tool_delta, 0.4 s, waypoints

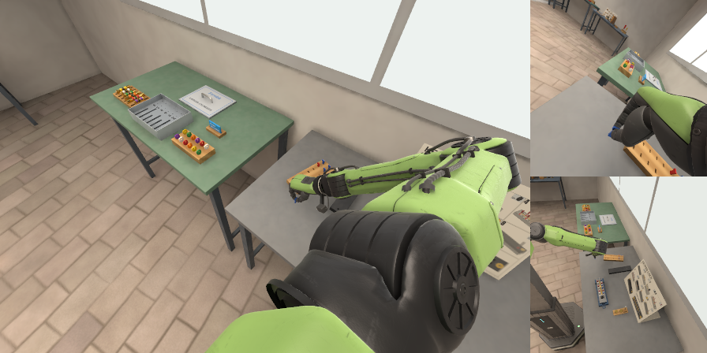R 114 687 443, -5 100 8, -77 -9 64, 0, tips 15 40 124, 16 54 125, 7 44 65, -10 42 58. Base. Head -46 52. Camera 805, 0 78 62, 100 0 0

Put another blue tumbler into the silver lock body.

R521491499501505493500t501506499i501494498m500500500r500500501 B500500500
